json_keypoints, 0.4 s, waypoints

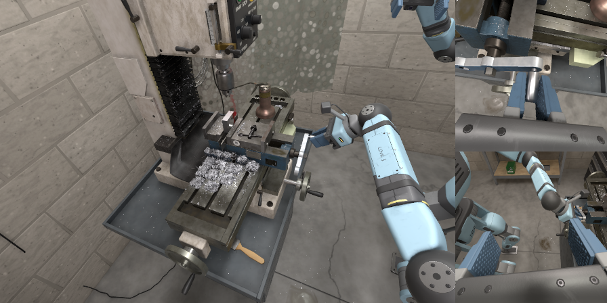R 434 -218 1292, -10 92 -39, 98 16 10, 94. L 612 38 997, 76 1 -64, 0 -100 -1, 17. Camera 563 650 1540, 39 -60 -70, -90 -42 -13
{"right": {"points": [446.5, -328.1, 1338.8, 378.0, -226.9, 1286.5, 490.0, -209.3, 1298.3]}, "left": {"points": [520.0, 37.2, 1074.2, 611.8, 19.7, 996.7, 611.7, 56.7, 997.0]}}

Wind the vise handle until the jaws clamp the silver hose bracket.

{"right": {"points": [446.7, -328.6, 1338.6, 378.2, -227.4, 1286.5, 490.2, -209.8, 1298.3]}, "left": {"points": [519.0, 38.9, 1003.9, 610.9, 21.9, 926.7, 610.9, 56.2, 926.7]}}
